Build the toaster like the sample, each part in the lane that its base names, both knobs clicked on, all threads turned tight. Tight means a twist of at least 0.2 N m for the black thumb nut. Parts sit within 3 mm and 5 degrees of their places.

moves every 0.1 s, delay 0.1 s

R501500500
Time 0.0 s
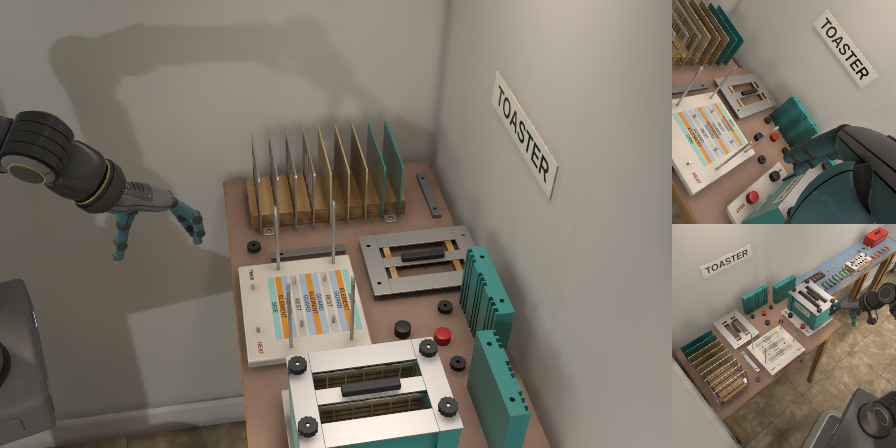C541 R448671436500600500590500543081t513490603i518589604m503590605e350639437

R502504506500503500500t500506501i500494501m500494500
R505511516500508500500t500511501i500489501m500488500
R508522531500516500500t500511501i500488501m500488500
R511531545500523500500t500512500i500489500m500488500
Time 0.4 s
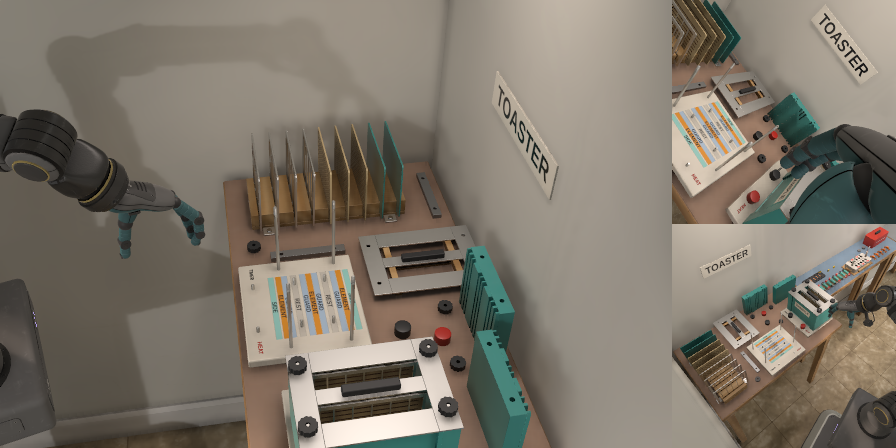C541 R449674440500600500593500536068t513499605i518579606m503580605e349639438

R512538554500527500500t500511500i500489500m500488500
R513541559500529500500t500512500i500489500m500488500
R513543558500529500500t500507500i500496500m500497500
R513544556500529499500t501524496i500486498m500493498
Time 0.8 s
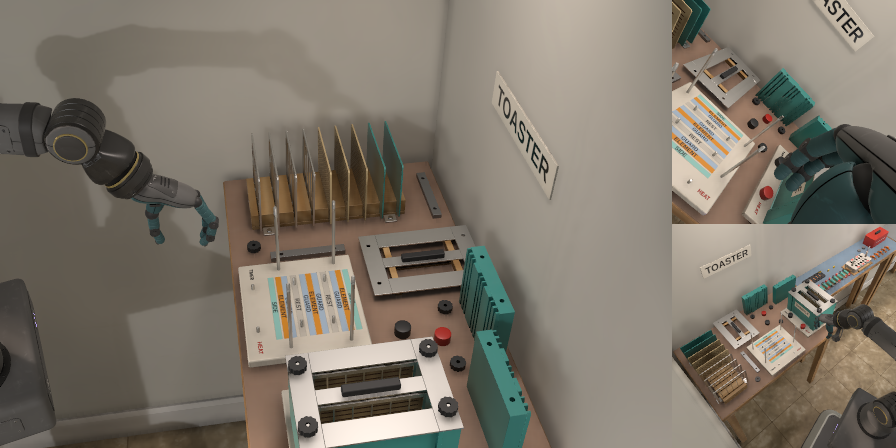C541 R452688459499600499600501504043t513511605i518567606m503567605e350639442

R511541544501523499500t500502500i500498500m500498500
R507536529501515499500t501513498i500489498m500492499
R504525514t500491501i500505501m500500501
R501514505i500504500
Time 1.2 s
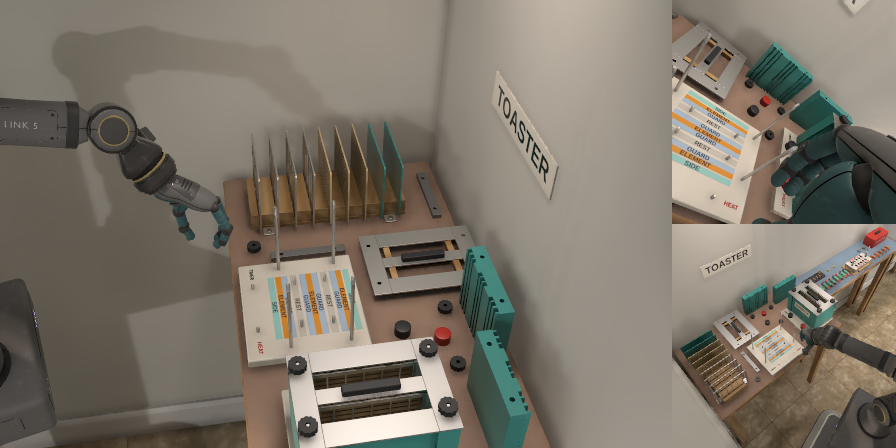C541 R454700471500600499599500483026t513522604i518559605m503562605e357638444

hold
hold
Rm500501500
hold
hold
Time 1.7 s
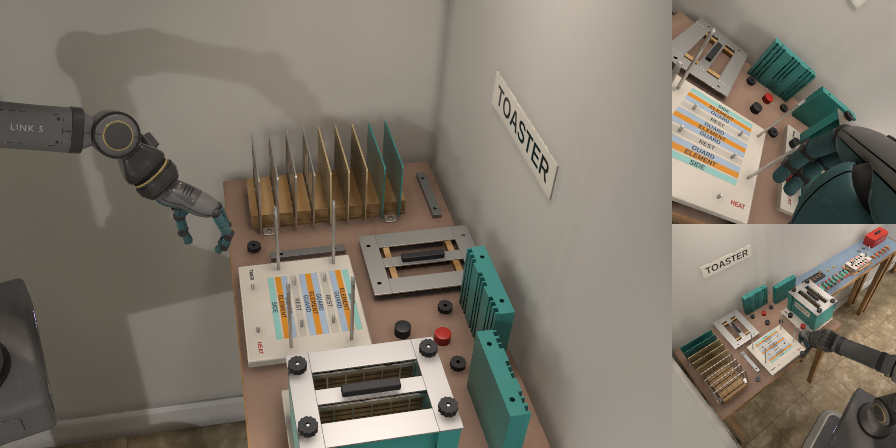C541 R454702472500600500599500483039t513513604i518565605m503565605e357638444

hold
R502500499
hold
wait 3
B504499498
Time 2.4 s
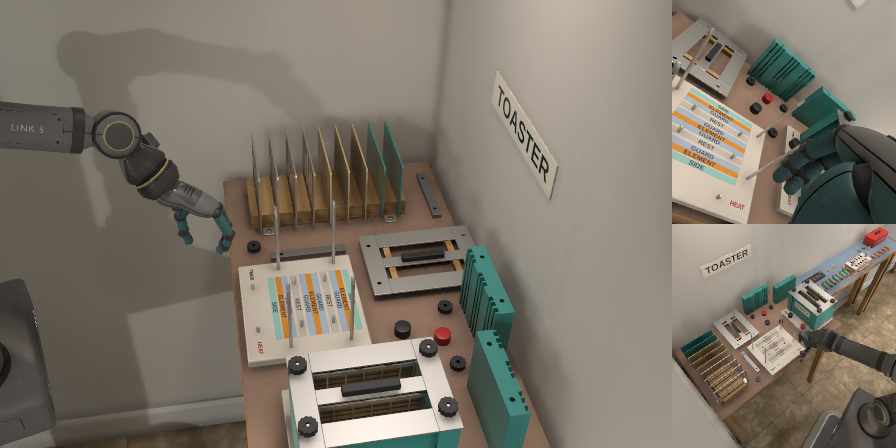C541 R455702471500600500599500483039t513513604i518565605m503565605e357638444

B513495491
B526489483
B538483475
R504501499 B548478468
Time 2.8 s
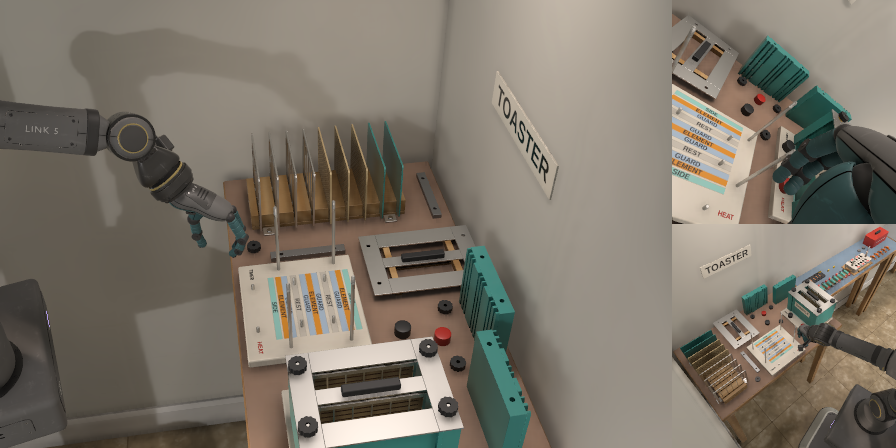C541 R466701467500600500598500479039t513513604i518565605m503565605e368638444

B555475463
B558474460
B559474460
B556475462
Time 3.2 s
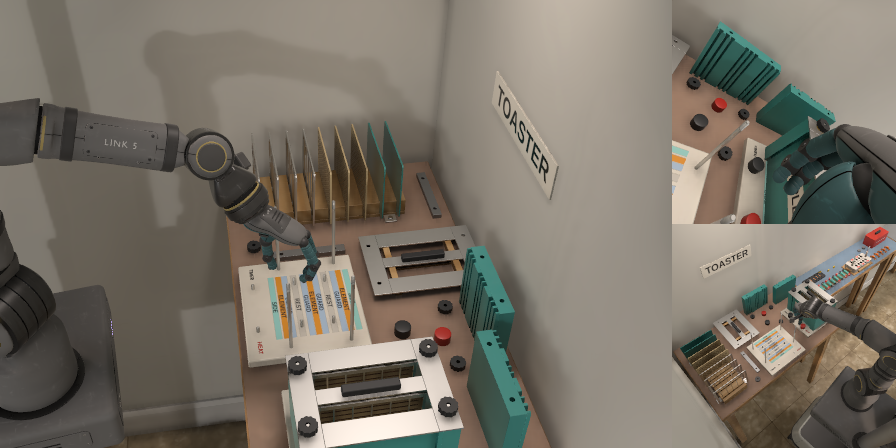C541 R495702454500600500595500468039t513513604i518565605m503565605e395638442

B551477466
B542481472
B530486479
B517493488
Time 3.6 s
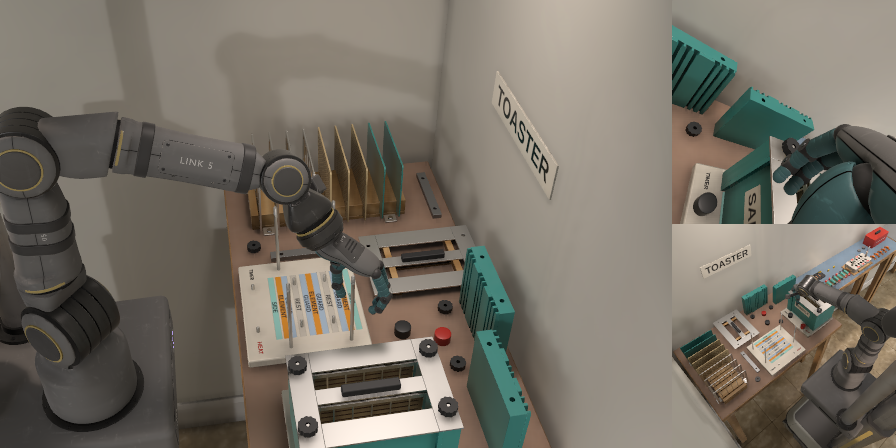C541 R517702442499600500592501460039t513513604i518565605m503565605e415638438

hold
hold
hold
hold
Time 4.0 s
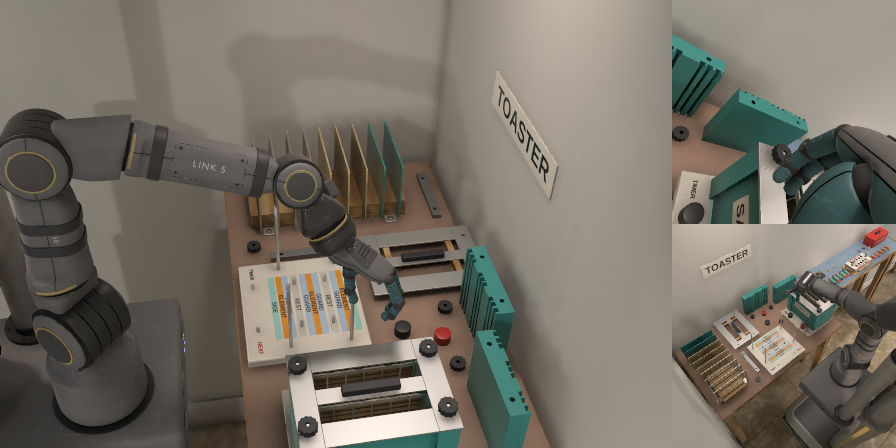C541 R517701441500600500592500460039t513513604i518565605m503565605e417638438

hold
R507507511
R513516523
R522527540
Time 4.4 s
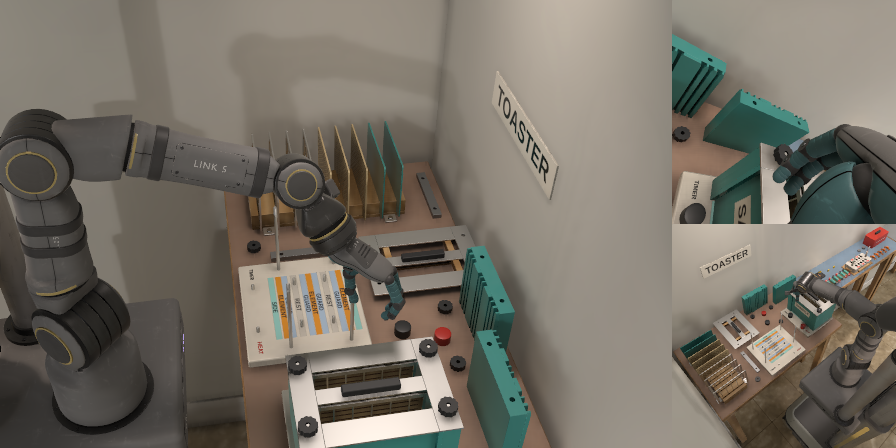C541 R519703444500600500592500460039t513513604i518565605m503565605e419638437

R528535551
R532541559
R532546559501501499500
R527554551
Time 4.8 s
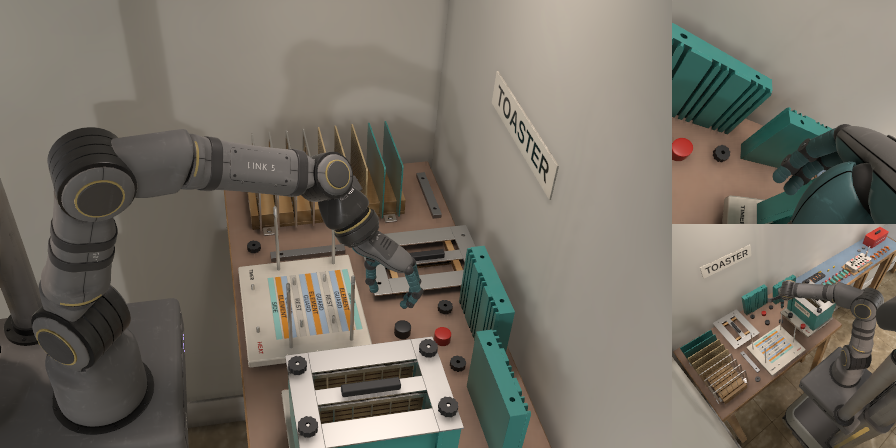C541 R528716462499600500591501459039t513513604i518565605m503565605e442642430

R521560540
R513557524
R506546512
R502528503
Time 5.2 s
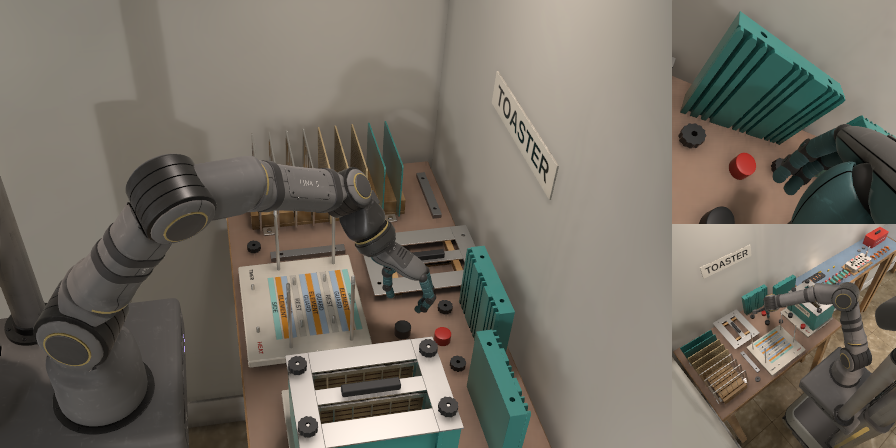C541 R533735473499600500591500459039t513513604i518565605m503565605e458651433

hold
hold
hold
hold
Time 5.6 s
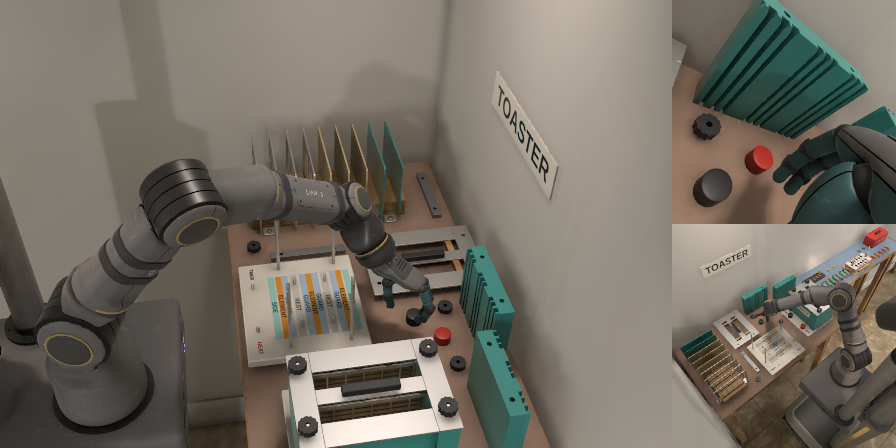C541 R533738474500600500591500459039t513513604i518565605m503565605e459652434

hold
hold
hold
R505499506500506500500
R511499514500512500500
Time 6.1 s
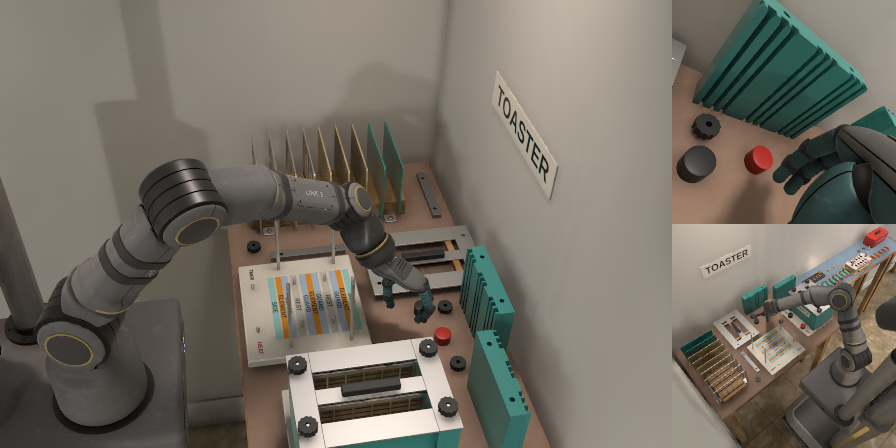C541 R533738474500600500591500459039t513513604i518565605m503565605e460653434

R518500523500519500500
R521500528500523500500
R519500526499522500500
R515500521499518500500
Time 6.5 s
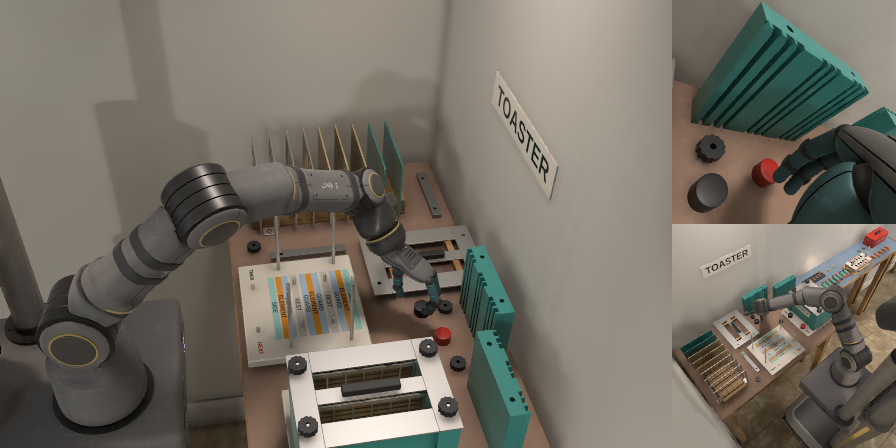C541 R539738481500600500580501440039t513513604i518565605m503565605e468662443

R509500512500511500500
hold
hold
hold
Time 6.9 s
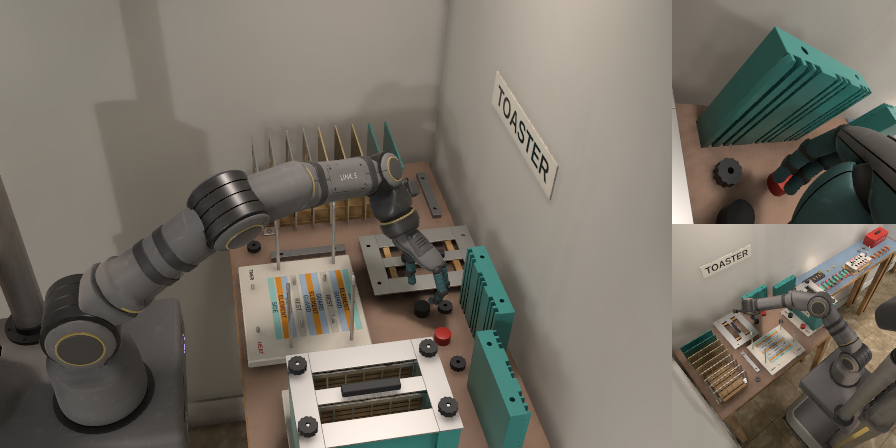C541 R541738486499600500572500430039t513513604i518565605m503565605e470666448

hold
R504499490500497500500
R509498479500494500500
R516496466500490500500e498491476
R519495460500487499500e498490471
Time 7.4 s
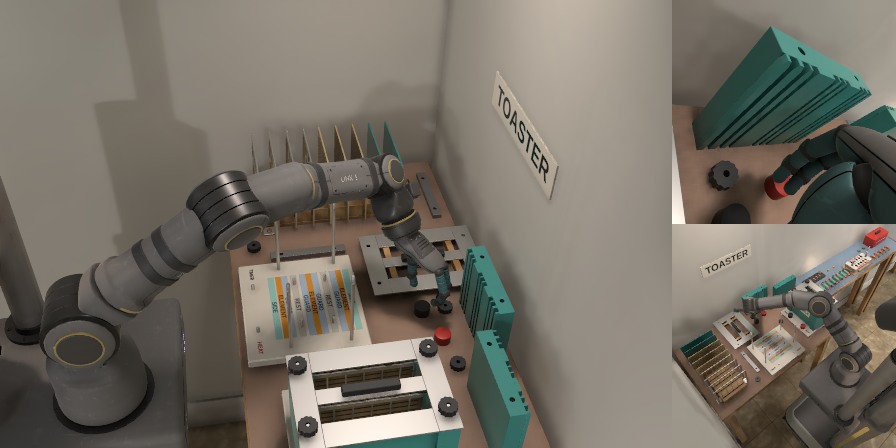C541 R543738482500600500574500433039t513513604i518565605m503565605e470665444

R517499464500488500500
R512502474500491500500
R507504486
hold
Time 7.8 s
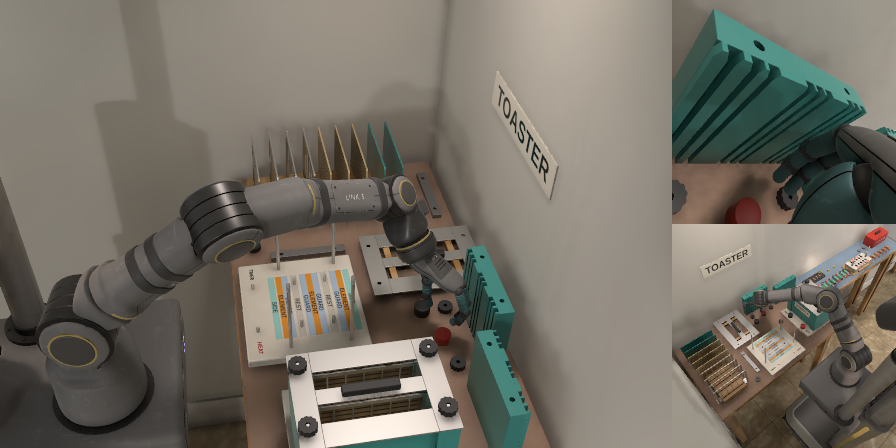C541 R549738471500600500582500443039t513513604i518565605m503565605e470663437

R501500498
hold
hold
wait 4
R495499509500503500500
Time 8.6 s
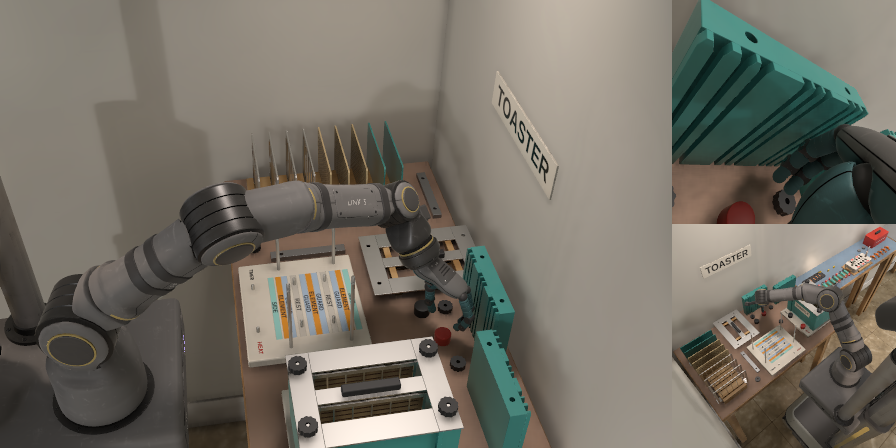C541 R549738471500600500583500444039t513513604i518565605m503565605e470663437

R490498519500506499500
R484497533500510499500
R482497539500513500500
R484499536500511500500
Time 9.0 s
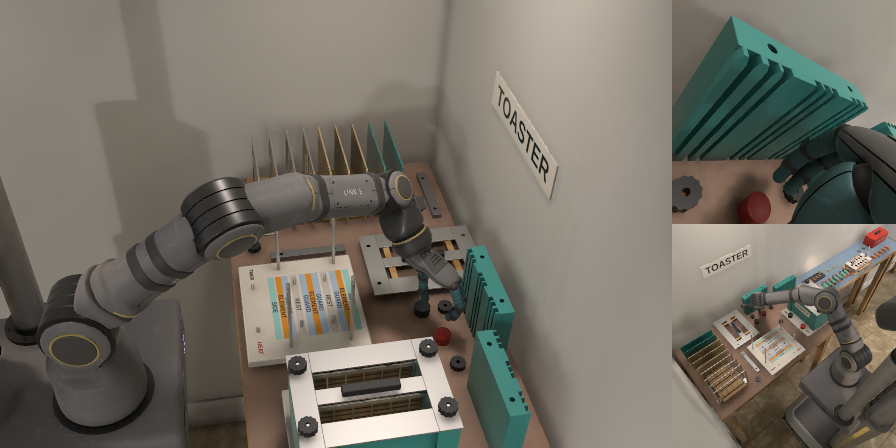C541 R545737479500600500577500436039t513513604i518565605m503565605e470664442

R488502526500508500500
R493503513500505500500
R497502505
hold
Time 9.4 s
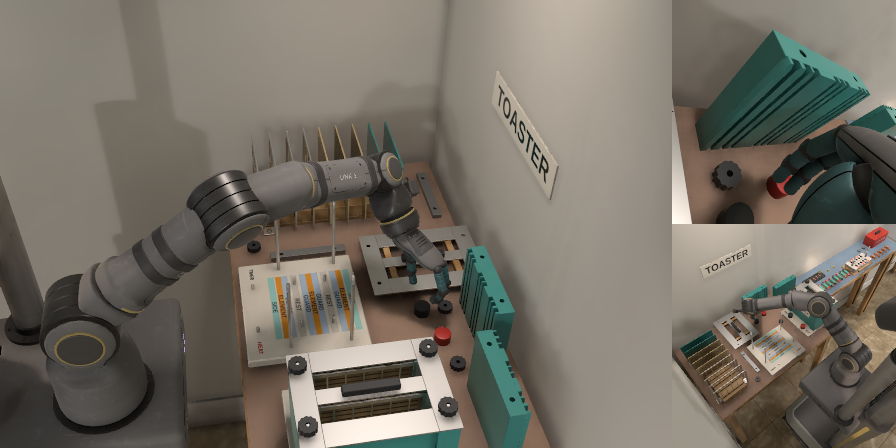C541 R541738486500600500571500430039t513513604i518565605m503565605e470667448

hold
hold
R501512499
R501523499501499500500
R501530500
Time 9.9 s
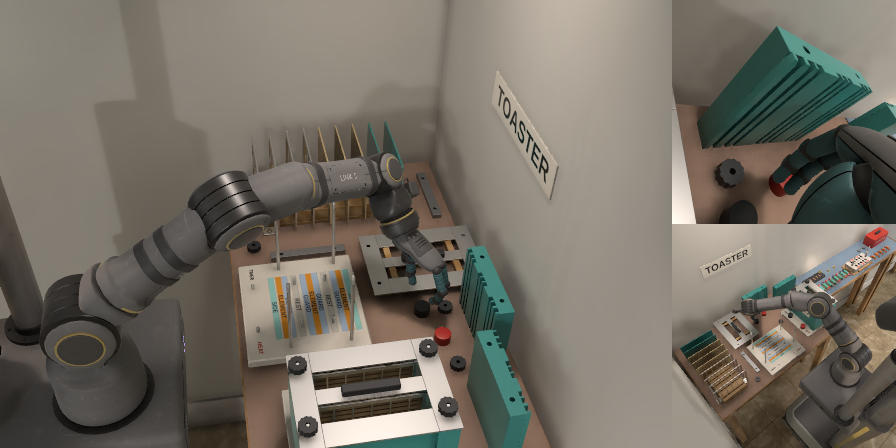C541 R542741486500600500571500430039t513513604i518565605m503565605e471668448

R500528500
R500519500
hold
R500502499
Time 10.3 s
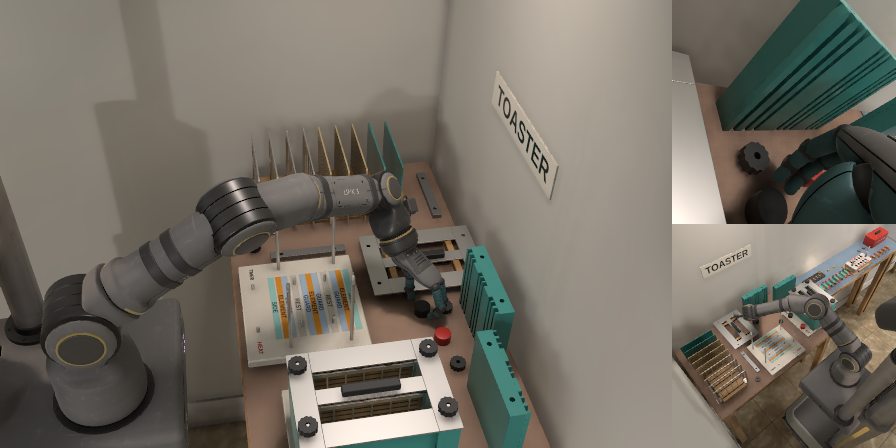C541 R542749486500600500572500431039t513513604i518565605m503565605e472671449

hold
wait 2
R500500499t500505500i500496500m500495500
R500501499
Rt500505500i500496500m500495500
